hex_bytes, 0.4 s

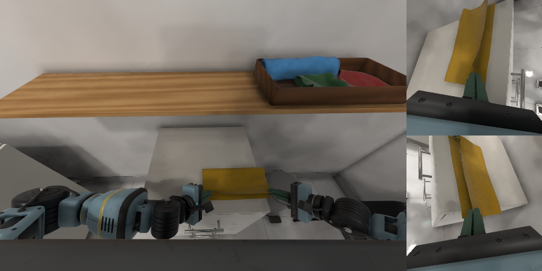R 270 547 185, -59 62 51, 1 -63 77, 2. L 16 545 177, 54 68 50, 0 59 -81, 2. Base. Head 0 49. Camera 1323, 0 75 66, 100 0 0

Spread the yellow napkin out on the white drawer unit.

8117DB7DB7A78087B0D6681D8167D780F80180ADD7800800800800800
